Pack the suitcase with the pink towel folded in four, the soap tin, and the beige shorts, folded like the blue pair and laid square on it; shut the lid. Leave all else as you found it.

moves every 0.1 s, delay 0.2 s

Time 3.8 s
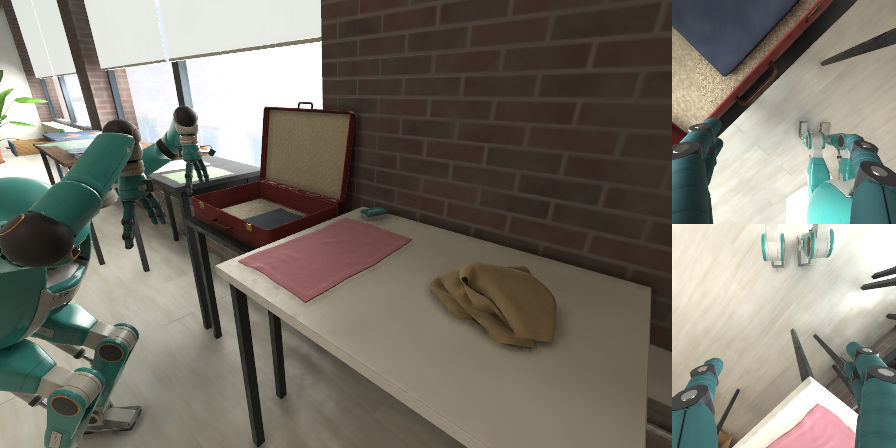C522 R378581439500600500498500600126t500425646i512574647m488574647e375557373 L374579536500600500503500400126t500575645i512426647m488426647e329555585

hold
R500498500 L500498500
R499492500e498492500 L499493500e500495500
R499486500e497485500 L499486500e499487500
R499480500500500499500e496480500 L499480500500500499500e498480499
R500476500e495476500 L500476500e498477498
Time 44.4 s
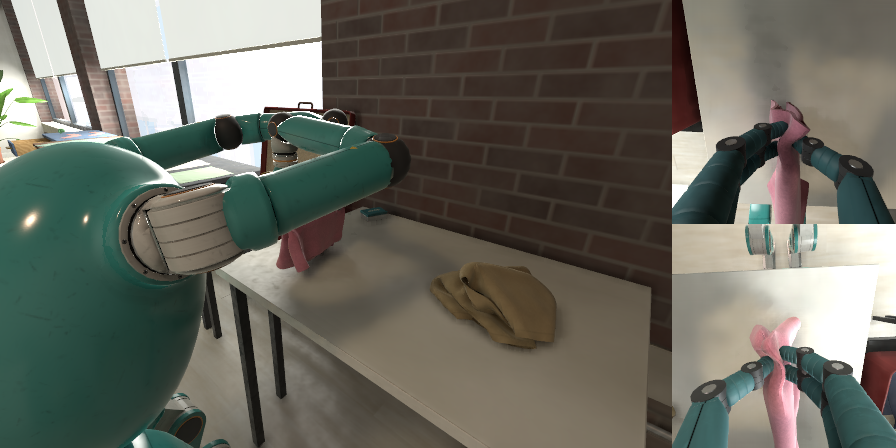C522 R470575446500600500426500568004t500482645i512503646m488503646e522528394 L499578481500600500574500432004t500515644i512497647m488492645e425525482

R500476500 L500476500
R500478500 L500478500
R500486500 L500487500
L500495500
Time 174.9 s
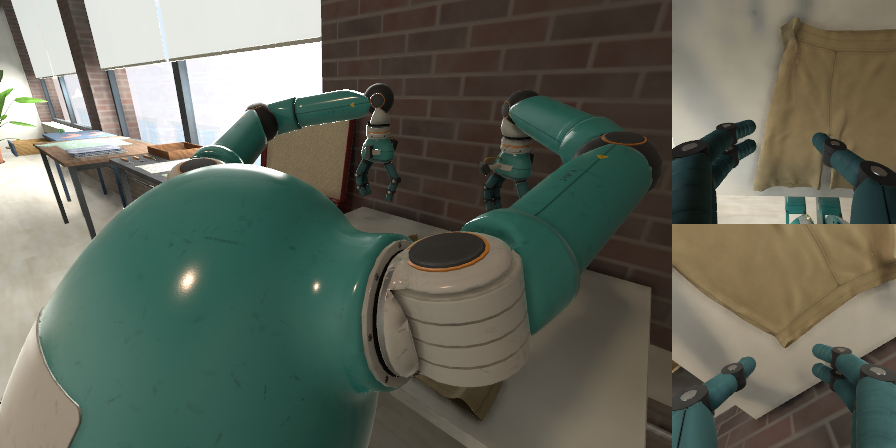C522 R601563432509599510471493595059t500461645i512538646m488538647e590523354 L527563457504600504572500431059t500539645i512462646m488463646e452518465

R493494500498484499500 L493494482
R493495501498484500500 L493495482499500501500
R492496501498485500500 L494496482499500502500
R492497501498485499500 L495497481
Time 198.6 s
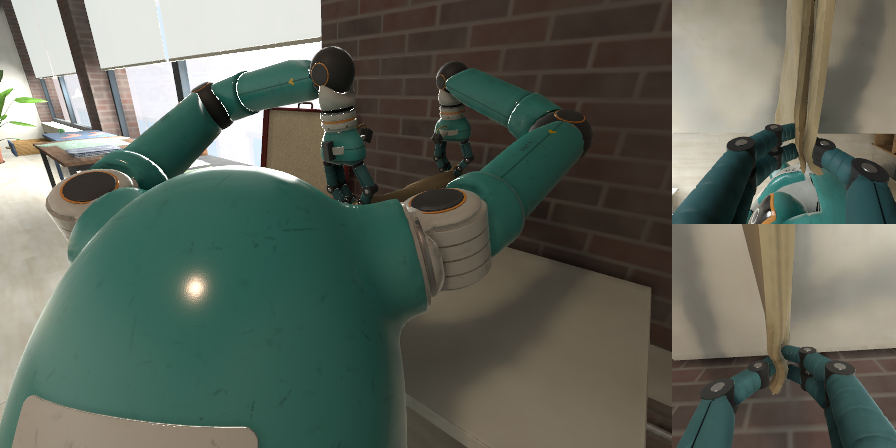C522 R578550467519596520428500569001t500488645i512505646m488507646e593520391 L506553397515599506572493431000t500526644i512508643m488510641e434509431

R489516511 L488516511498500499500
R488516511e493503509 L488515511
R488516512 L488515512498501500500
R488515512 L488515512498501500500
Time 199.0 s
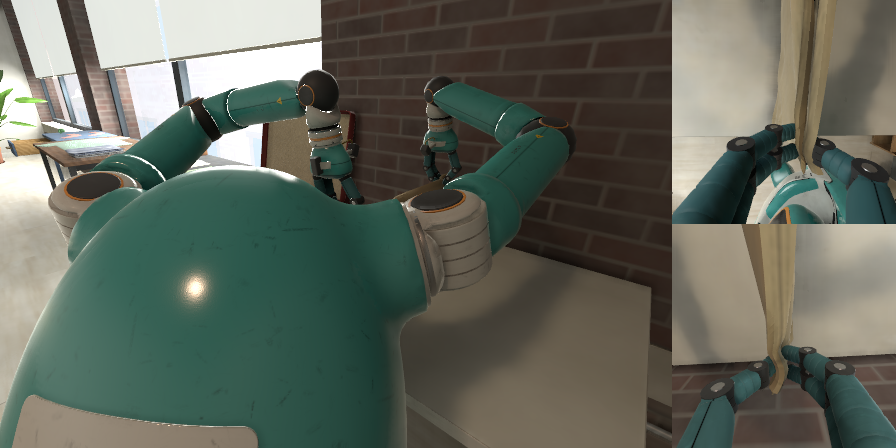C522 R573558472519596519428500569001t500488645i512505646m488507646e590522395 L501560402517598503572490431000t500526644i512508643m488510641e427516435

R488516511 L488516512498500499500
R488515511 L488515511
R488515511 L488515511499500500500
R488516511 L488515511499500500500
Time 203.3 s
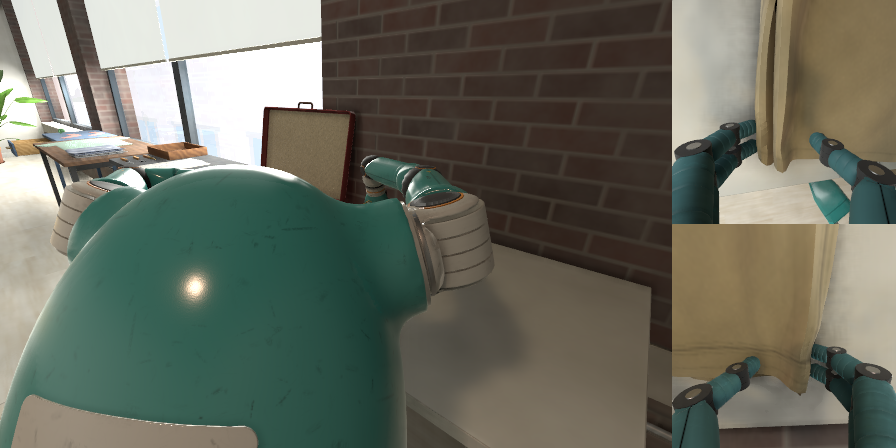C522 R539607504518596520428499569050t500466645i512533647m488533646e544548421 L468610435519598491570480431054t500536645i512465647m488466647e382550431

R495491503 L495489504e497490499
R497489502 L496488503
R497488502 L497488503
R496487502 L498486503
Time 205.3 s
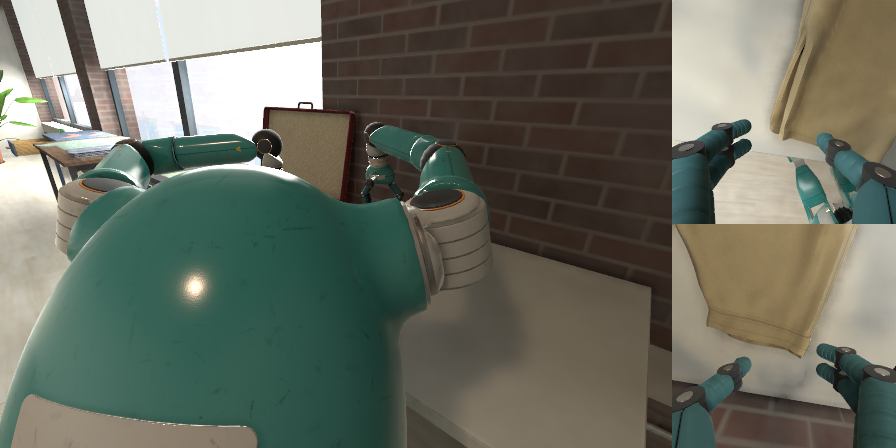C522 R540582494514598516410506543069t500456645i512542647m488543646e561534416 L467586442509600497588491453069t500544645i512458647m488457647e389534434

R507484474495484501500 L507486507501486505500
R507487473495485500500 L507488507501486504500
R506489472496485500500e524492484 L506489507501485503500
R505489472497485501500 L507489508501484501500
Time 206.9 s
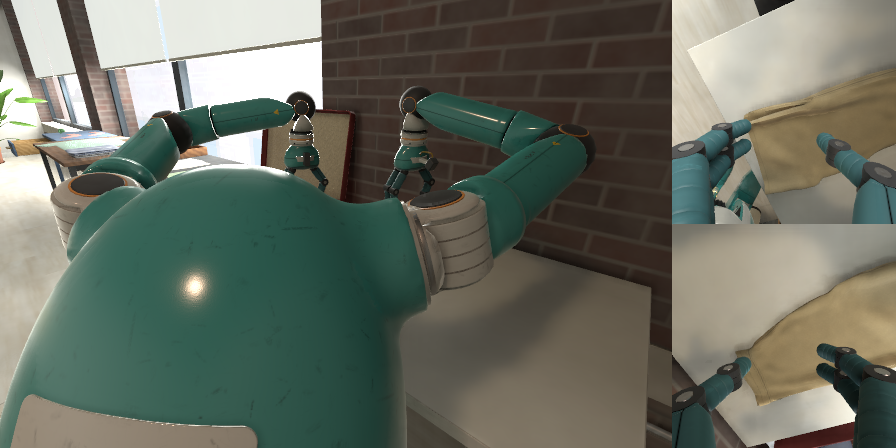C522 R546563438502600505413504451069t500456645i512542647m488543646e599524385 L480568457499600500588501547069t500544645i512457647m488457647e410521436

R499497460497485501500 L510497512501484500500
R498498461497486501500 L510497511501484500500
R498499474497491500500 L506498507500489500500
R499500491
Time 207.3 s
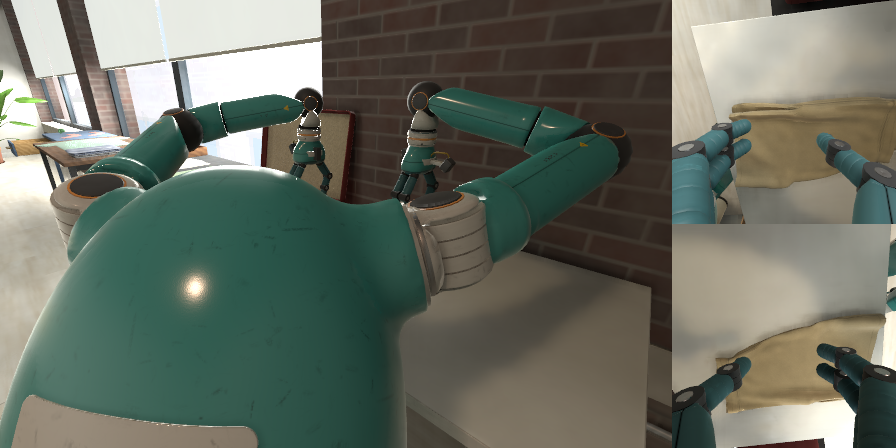C522 R546562421500600502426501432069t500456645i512542647m488543646e604523376 L484566462499600500574501567069t500544645i512457647m488457647e416520436

L500500501
R500500501
R501500500500500500500
hold
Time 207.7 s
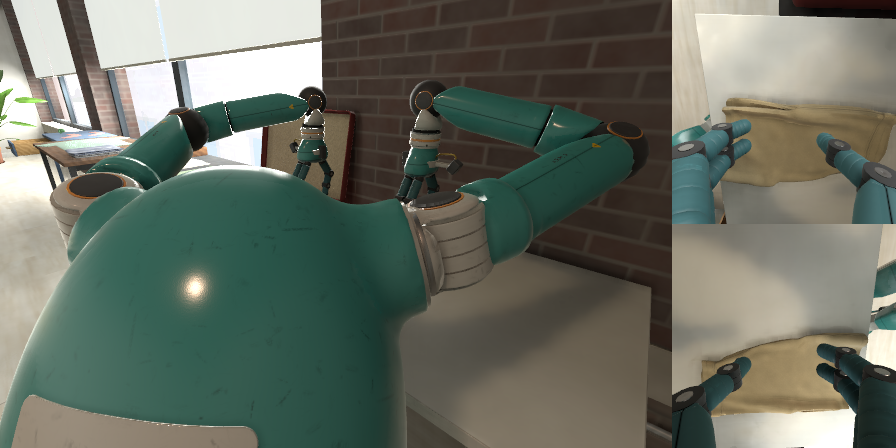C522 R545562416500600500430500428069t500456645i512542647m488543646e604522375 L485566463499600499569501572069t500544645i512457647m488457647e417520436

hold
R499500501 B500501499
R499500501500499500500 L499500500 B500502497
R500500502 L498500500500499500500 B500503495
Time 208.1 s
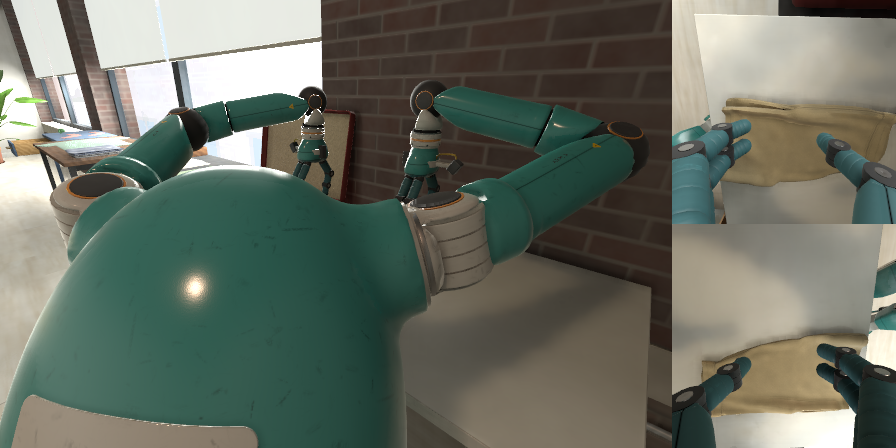C522 R546562416500600500430500428069t500456645i512542647m488543646e604522375 L485566463499600499569501572069t500544645i512457647m488457647e417520436

R500500503500499500500 L497500500 B500503494
R500500503500498500500 L497500500500498500500 B501504493
R500500503 L497500500 B501505492
R499500504500498500500 L496501500500498500500 B501506490
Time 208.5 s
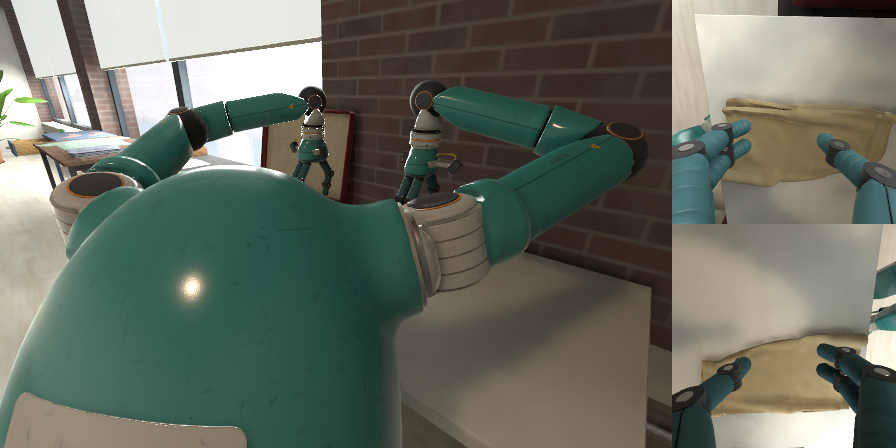C522 R546562416500600500431500428069t500456645i512542647m488543646e603523374 L485566463499600499569501572069t500544645i512457647m488457647e417520438

R499500504500498500500 L495501499500497500500 B500507488
R500500505500497500500 L496500498500497500500 B500508487
R500500505500497500500 L496500499500498500500 B501509486
R499500506500497500500 L494500500500497500500 B501510485
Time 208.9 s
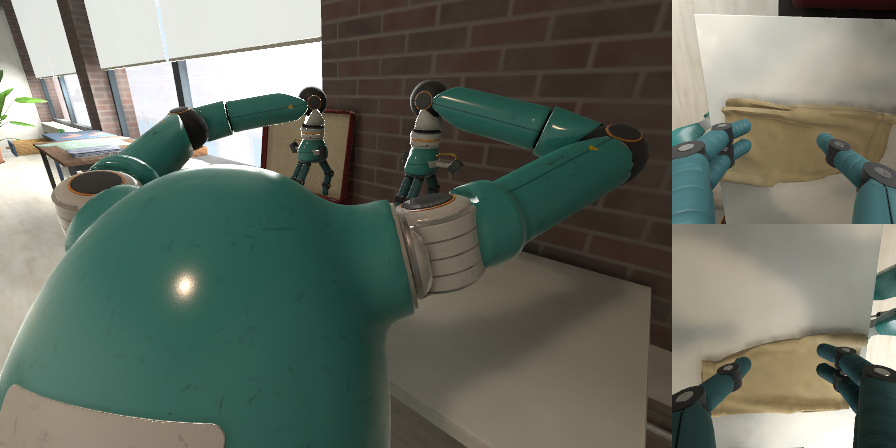C522 R546562416500600500430500428069t500456645i512542647m488543646e601523371 L485566463499600499569501572069t500544645i512457647m488457647e416520440

R499500507500497500500 L494500500500496500500 B501510484
R499500506500497500500 L494500499500496500500 B501510483
R500500506500496500500 L494500498500497500500 B501511482
R500500507500496500500e498498504 L493500499500496500500 B501512480
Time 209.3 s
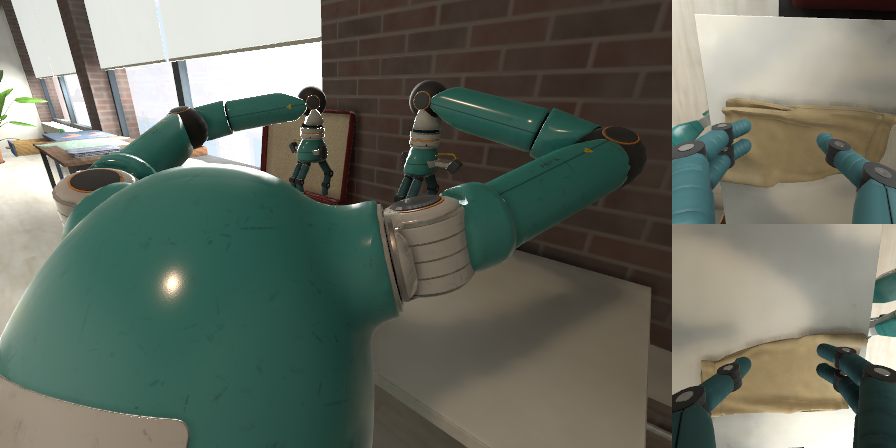C522 R545562416500600500430500428069t500456645i512542647m488543646e598524368 L485566463499600500569501572069t500544645i512457647m488457647e415520444

R499500508500496500500 L492500500500496500500 B502513479
R499500508500496500500 L492500499500496500500 B502513479
R499501509500495500500 L492501499500496500500 B501513479
R499500509500495500500 L493500499500495500500 B501514478
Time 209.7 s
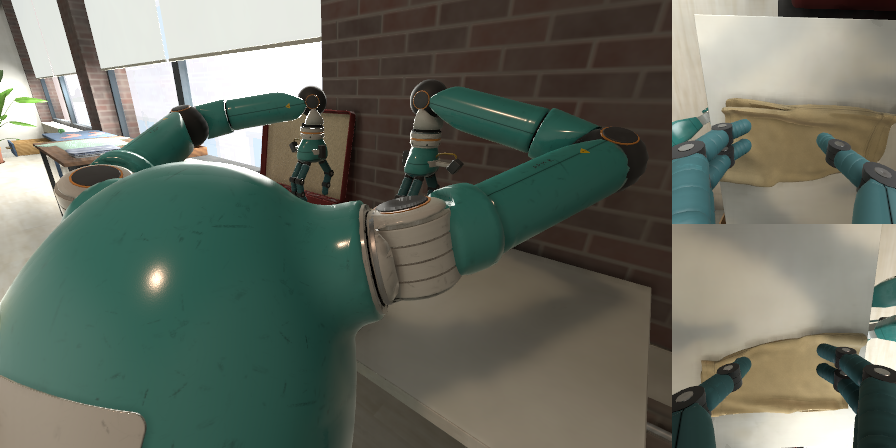C522 R546562416500600500430500428069t500456645i512542647m488543646e594524364 L485566463499600500569501572069t500544645i512457647m488457647e413519449

R499500508500496500500 L492499498500495500500 B502514477
R499500508500495500500 L491500499500495500500 B502514476
R500501509500495500500 L492501499500495500500 B501515476
R500500509501495500500 L492500498500496500500 B501515476
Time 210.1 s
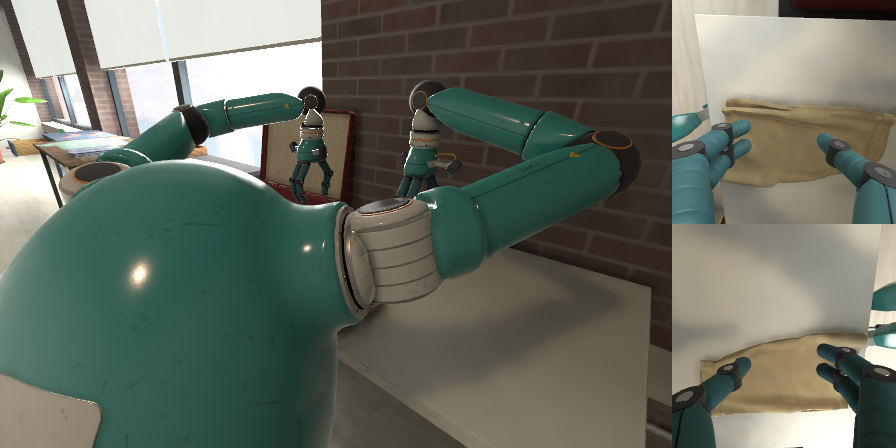C522 R545562416500600499431499428069t500456645i512542647m488543646e590524361 L485566463499600500569500573069t500544645i512457647m488457647e412519455

R498500509501495500500 L491499498500495500500 B502515475
R499500509500495500500 L491500499499495500500 B502515475
R500501510500495500500 L492501499499495500500 B502515476
R499500509500496500500 L491500499500495500500 B501515476
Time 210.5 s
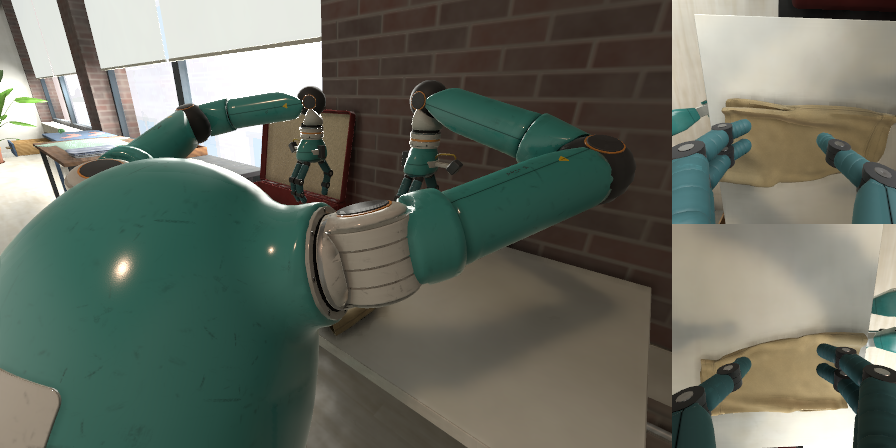C522 R546562416500600500431500428069t500456645i512542647m488543646e584525357 L485566463499600499569501572069t500544645i512457647m488457647e412519461

R499499509500496500500 L491500498500495500500 B501515476
R499499508500495500500 L492500499500495500500 B502514476
R499500509500495500500 L492500499500496500500 B502514477
R500501509500495500500 L493501499500496500500 B501514477
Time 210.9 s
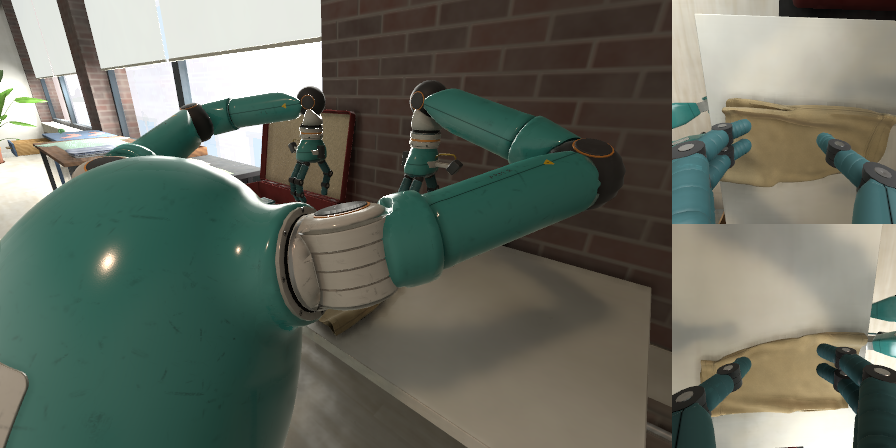C522 R545561416500600500431500428069t500456645i512542647m488543646e579526354 L485566463500600499569501573069t500544645i512457647m488457647e412519468

R500500508500496500500 L492500499500496500500 B501514477
R499500507500496499500 L492499498500495500500 B501513478
R500500508500496499500 L493500498500495500500 B502513479
R500500508500496500500 L494501499500496500500 B502512480
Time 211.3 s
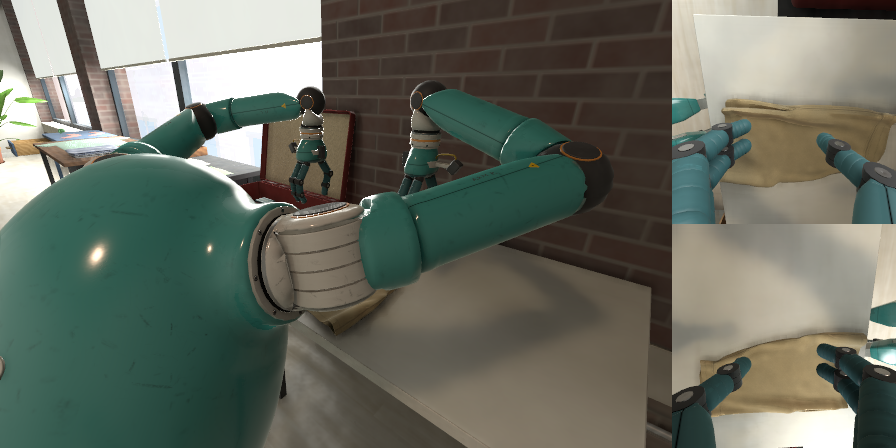C522 R545562416500600500430500428069t500456645i512542647m488543646e574526352 L485566463500600500569500572069t500544645i512457647m488457647e412518473

R499500508500496500500 L493501500500497500500 B501512481
R499500507500496500500 L493500499500497500500 B501511482
R499500506501496500500 L494499499500496500500 B501511483
R500501506500497500500 L495500499500496500500 B501510484
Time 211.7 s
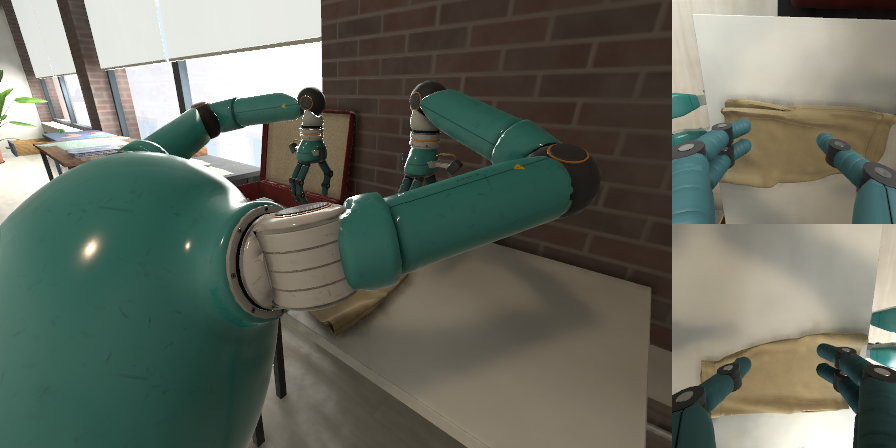C522 R545562417500600500431500428069t500456645i512542647m488543646e569527351 L485566463500600500569500572069t500544645i512457647m488457647e413518479

R500501505500497500500 L495500499500497500500 B501509485
R500500505500497500500 L495500499500498500500 B501508486
R500500504500498500500 L496500499500498500500 B501508487
R499500504500498500500 L496500500500498500500 B500507488
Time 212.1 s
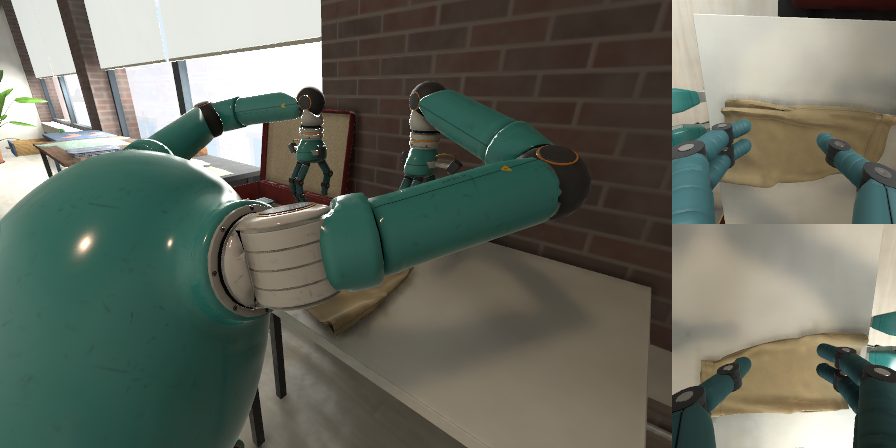C522 R546562417500600500431500428069t500456645i512542647m488543646e566527349 L485566463500600500569500572069t500544645i512457647m488457647e414518483

R499500504500498500500 L497500500500498500500 B500506490
R500500503500498500500 L497500499500498500500 B501505492
L498500499 B501505493
R500501502500499500500 L499500500500499501500 B500504494
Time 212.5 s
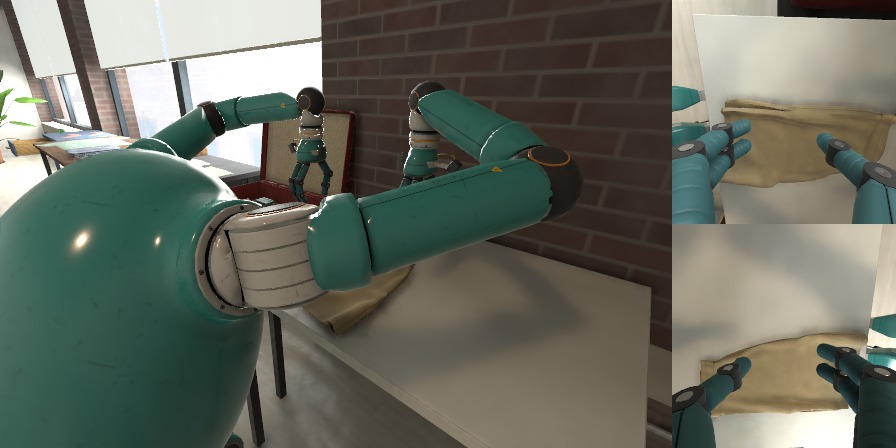C522 R545562416500600500431500428069t500456645i512542647m488543646e563527349 L485566463500600500569500572069t500544645i512457647m488457647e414518485

R499500502 L498500500 B500502496
L499500499500499500500 B500501498
R501500500 L500500499
hold
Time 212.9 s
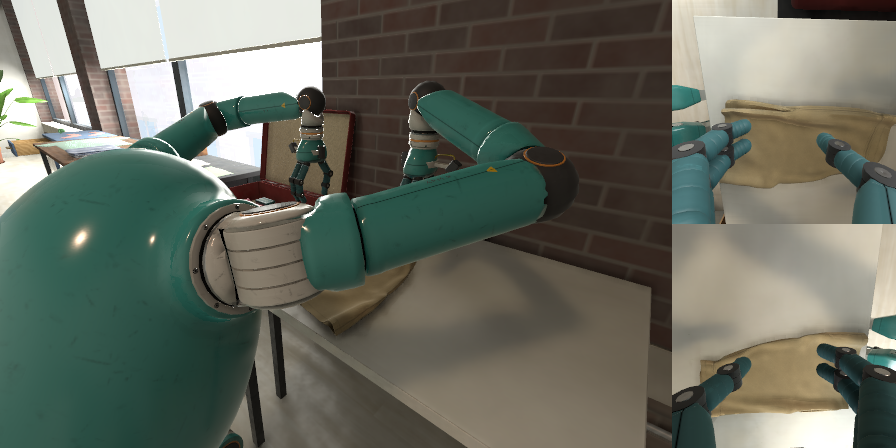C522 R545562416500600500430500428069t500456645i512542647m488543646e562527348 L485566463499600500569501572069t500544645i512457647m488457647e415518487

hold
hold
R494513504e500499500 L506513499
R488527508e499500504 L512526498
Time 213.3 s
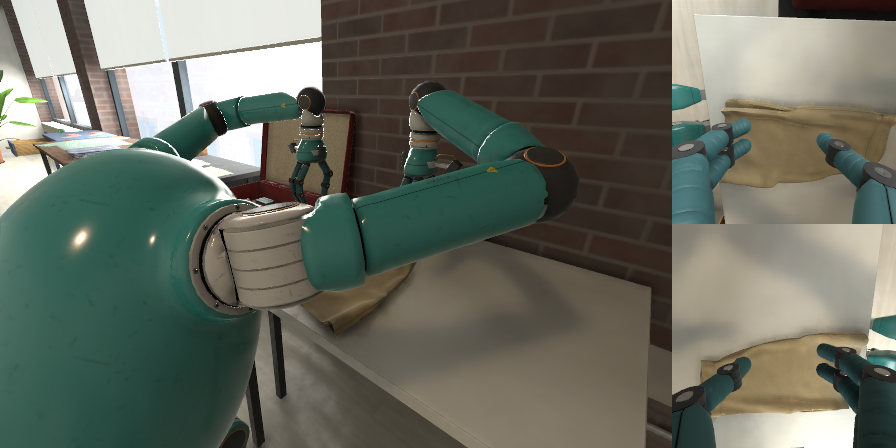C522 R545562417500600500430500428069t500456645i512542647m488543646e562527348 L485566463499600500569501572069t500544645i512457647m488457647e415518487

R486532509 L514531497
R486530509 L515530497
R486532508 L514531497
R486531509 L514530498500501499500
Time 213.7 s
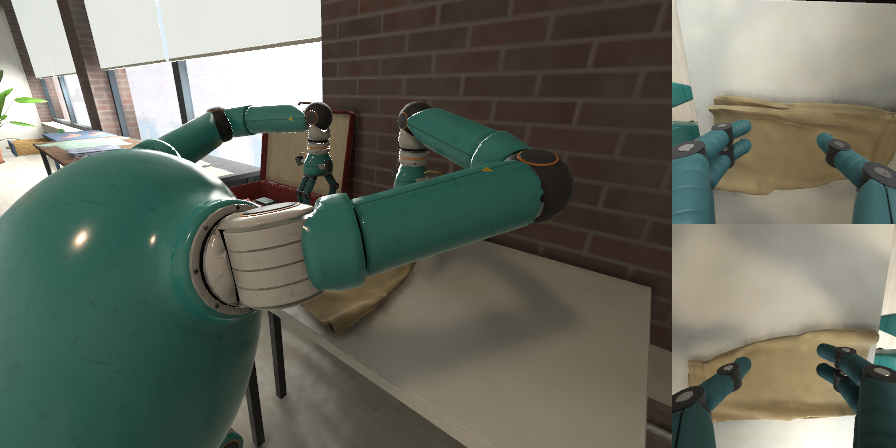C522 R540574420500600499430500428069t500456645i512542647m488543646e562530351 L490578462499600500569501572069t500544645i512457647m488457647e421524487

R485531508 L514530497
R486531508 L514530497
R486531509 L514530497501500500500
R487529508 L513528497
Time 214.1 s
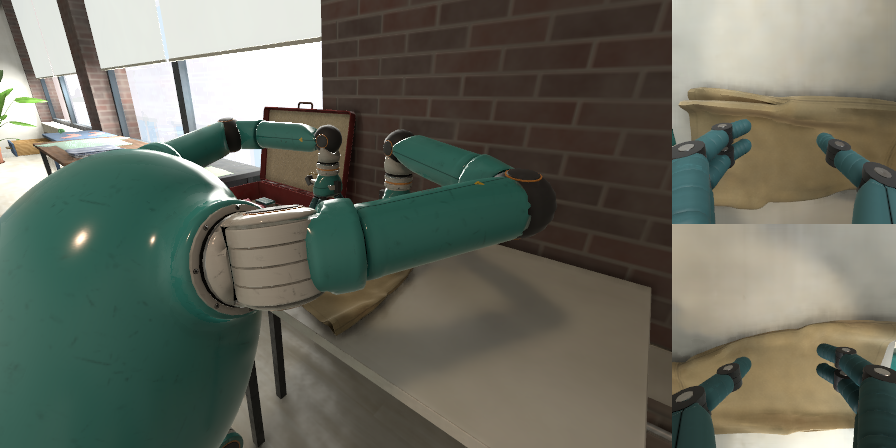C522 R534588424500600499430500428069t500456645i512542647m488543646e562537356 L496591461500600499570501572069t500544645i512457647m488457647e427531486

R492518505 L508517499
L503505500
L500500500
hold
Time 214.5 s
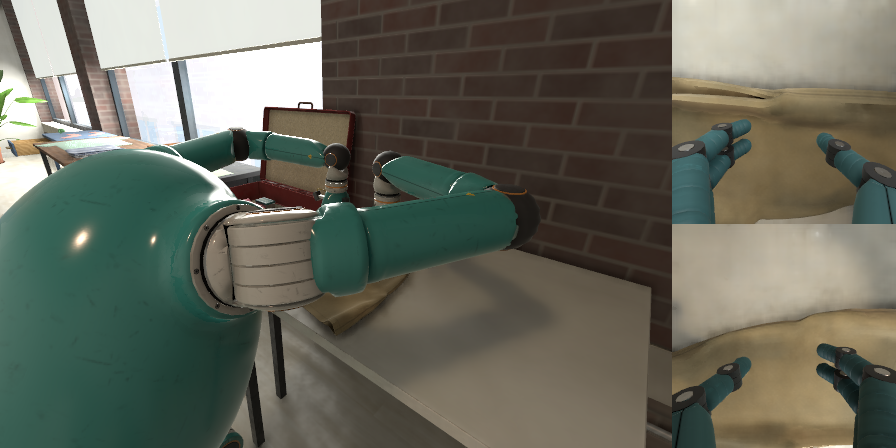C522 R530596426500600499430500428069t500456645i512542647m488543646e561542359 L500599460500600500570500572069t500544645i512457647m488457647e430535485

R500500500
hold
R499505501 L500505500
R498514502501500501500e500504500 L500513499
R498521503 L501520498
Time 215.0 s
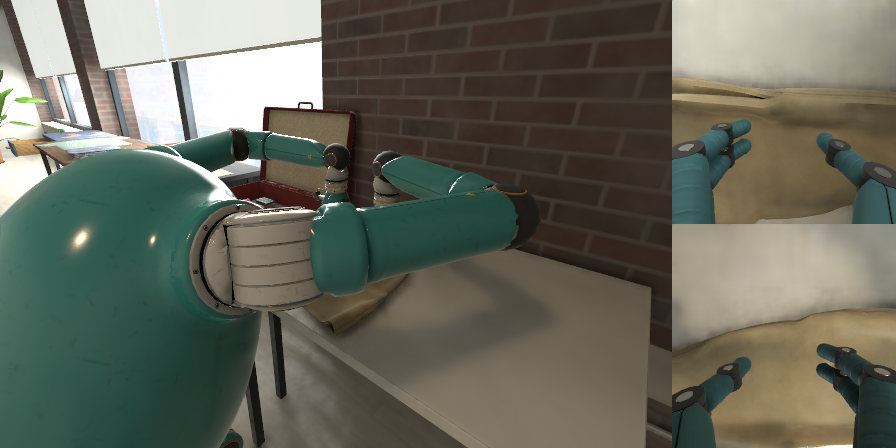C522 R530596426500600500430500428069t500456645i512542647m488543646e561542359 L500599460500600500570500572069t500544645i512457647m488457647e430535485

R498523502 L501521498
R498518502 L500517499499500499500
R499509501
L500501500
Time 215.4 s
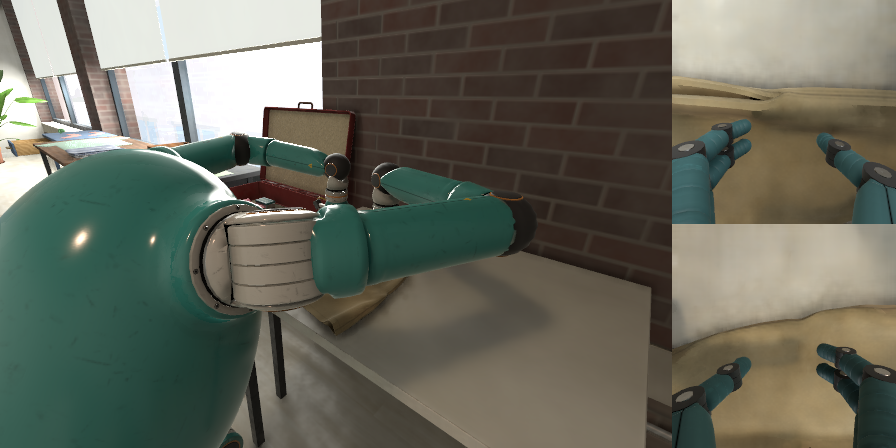C522 R529605427499600500430500428069t500456645i512542647m488543646e560546360 L500608459500600500570500572069t500544645i512457647m488457647e431540485

hold
hold
hold
hold
R500501500 L500502500
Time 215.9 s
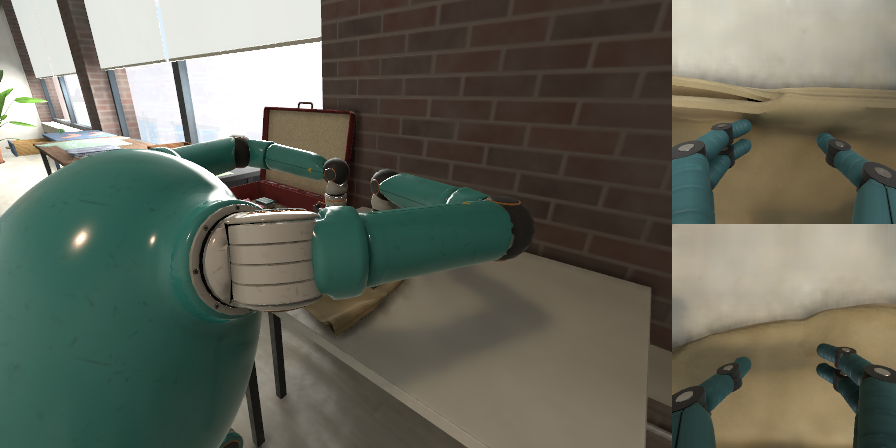C522 R529606428499600500430500428069t500456645i512542647m488543646e560547360 L500609459501600499570500572069t500544645i512457647m488457647e431540485

R500502500 L500503500
R500503500 L500504500
R500504500 L500504500
R500504500 L500504500
R500503500 L500503500
